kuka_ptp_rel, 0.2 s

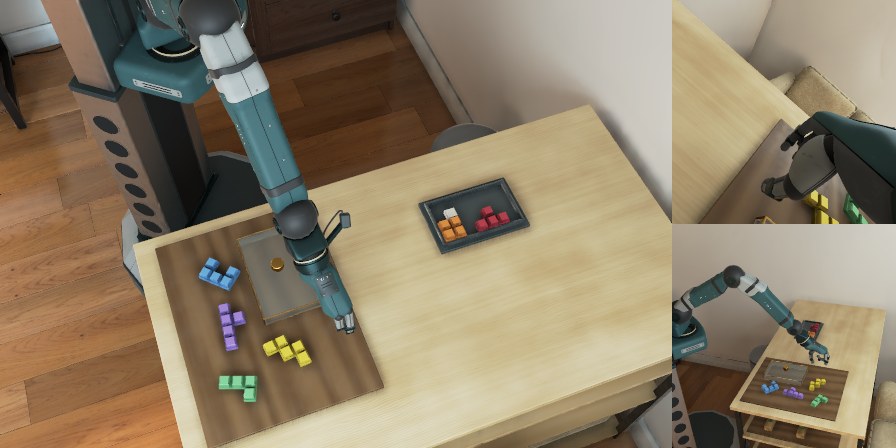R joints 41 50 89 4 8, 572 -421 60, 7 6 -100, 67 -74 0, 31, tips 15 15 124, 16 79 125, 7 43 74. Torso joints 618. Base. Camera 788 -967 1372, -19 48 -86, 94 34 -2

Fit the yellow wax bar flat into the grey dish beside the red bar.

PTP_REL {A1 3.71, A2 1.24, A3 -2.79, A4 1.77, A5 -7.49}
GRIP(31.6)
